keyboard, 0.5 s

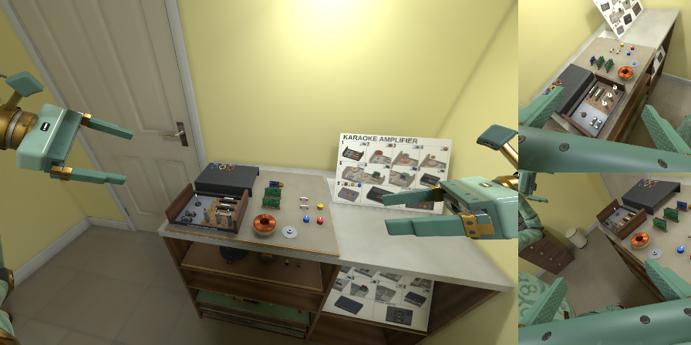R 223 215 215, -79 50 35, 53 29 80, 110. L -286 170 332, 68 56 46, 24 42 -87, 110. Base. Head 22 33. Camera 1385, 0 54 84, 100 0 0

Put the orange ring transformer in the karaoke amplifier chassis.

L> d31 f23 w15 k3 q9 j1 x10
